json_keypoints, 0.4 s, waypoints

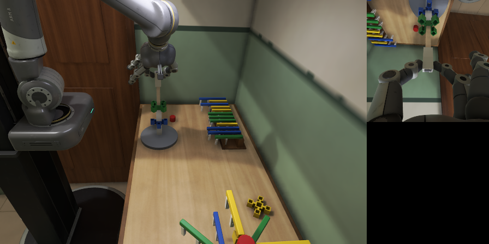R 436 103 325, -5 59 -81, -100 -6 2, 18, tips 0 -22 175, 30 99 175, 0 19 178, -30 103 173. Base. Camera 473 -698 675, 7 81 -58, 100 -6 4
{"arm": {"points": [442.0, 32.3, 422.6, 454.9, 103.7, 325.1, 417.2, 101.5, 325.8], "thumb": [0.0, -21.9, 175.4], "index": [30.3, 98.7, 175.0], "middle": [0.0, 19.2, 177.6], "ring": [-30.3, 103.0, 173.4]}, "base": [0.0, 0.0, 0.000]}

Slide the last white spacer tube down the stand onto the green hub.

{"arm": {"points": [441.8, 32.4, 396.3, 447.5, 103.2, 298.9, 424.5, 101.9, 299.3], "thumb": [0.0, -13.0, 172.7], "index": [30.3, 98.4, 175.2], "middle": [0.0, 6.0, 173.3], "ring": [-30.3, 107.9, 170.1]}}
